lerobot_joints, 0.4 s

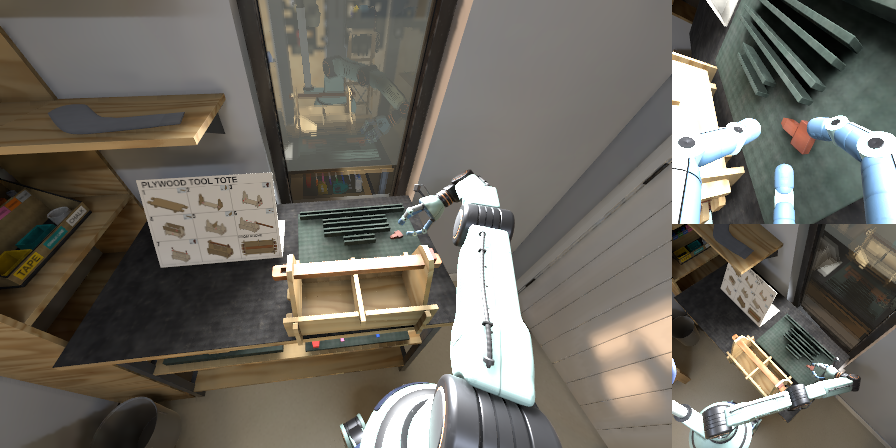R joints 43 77 32 44 104 47, 516 -282 64, 6 81 -59, -5 -58 -81, 47, tips 0 -31 146, 27 15 147, -27 16 146. Torso joints 302. Base. Camera 45 180 696, 65 -25 -72, -37 -93 0
{"j1.pos": 42.9, "j2.pos": 76.5, "j3.pos": 32.3, "j4.pos": 44.3, "j5.pos": 104.4, "j6.pos": 47.2, "grip.pos": 33, "thumb_x.pos": 0.0, "thumb_y.pos": -31.4, "thumb_z.pos": 146.5, "index_x.pos": 27.4, "index_y.pos": 15.4, "index_z.pos": 147.0, "middle_x.pos": -26.8, "middle_y.pos": 15.6, "middle_z.pos": 146.4, "t1.pos": 302.2, "forward.pos": 0.0, "left.pos": 0.0, "turn_left.pos": 0.0}

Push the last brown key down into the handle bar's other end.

{"j1.pos": 41.7, "j2.pos": 74.6, "j3.pos": 40.4, "j4.pos": 44.1, "j5.pos": 98.9, "j6.pos": 43.3, "grip.pos": 33, "thumb_x.pos": 0.0, "thumb_y.pos": -31.5, "thumb_z.pos": 146.5, "index_x.pos": 27.4, "index_y.pos": 15.5, "index_z.pos": 147.0, "middle_x.pos": -26.9, "middle_y.pos": 15.8, "middle_z.pos": 146.4, "t1.pos": 302.2, "forward.pos": 0.0, "left.pos": 0.0, "turn_left.pos": 0.0}
